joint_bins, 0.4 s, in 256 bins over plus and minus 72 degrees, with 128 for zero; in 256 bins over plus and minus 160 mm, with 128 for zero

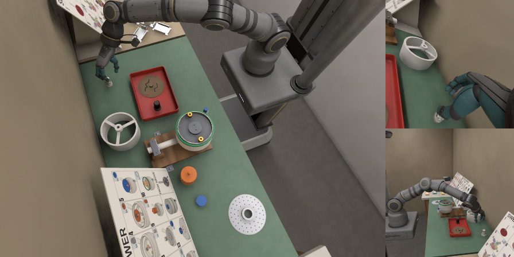R joints 1 54 -38 63 72 62 -78, 635 -112 103, 0 6 -100, 89 46 3, 34, tips 12 17 104, 20 63 105, 5 63 105. Torso joints 500. Base. Camera 575 450 804, -19 -33 -92, -93 37 5

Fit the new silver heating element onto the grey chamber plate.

134 142 127 109 126 124 140 116 128 128 128 128 128 128 128 128 128 128 128 128 128
